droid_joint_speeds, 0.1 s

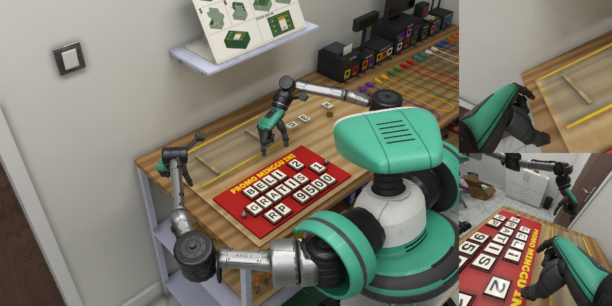R joints 108 33 -94 61 136 -83 -52, 577 -112 927, -32 7 -95, 11 99 4, 55, tips 15 -1 124, 15 94 125, 6 43 74, -10 40 66, -21 39 59. L joints 96 49 -74 82 76 -60 38, 684 207 922, 0 -29 -96, -100 1 0, 54, tips 15 0 125, 15 -94 125, 6 -44 74, -10 -40 66, -22 -39 60. Torso joints 163. Base. Camera -317 776 1898, 62 -48 -62, -64 -77 -5

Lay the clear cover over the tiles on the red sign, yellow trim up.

[0.01, 0.37, -0.03, 0.01, -0.23, 0.67, 0.86, 0.43, 0.000, 0.000, 0.000, 0.000, 0.000, 0.000, 0.000, 0.000, 0.000, 0.000, 0.000, 0.000, 0.000, 0.000, 0.000, -0.07, -0.54, 0.03, -0.71, 0.03, 0.18, -0.21, 0.44, 0.000, 0.000, 0.000, 0.000, 0.000, 0.000, 0.000, 0.000, 0.000, 0.000, 0.000, 0.000, 0.000, 0.000, 0.000, -0.001, 0.000, 0.000, 0.00]
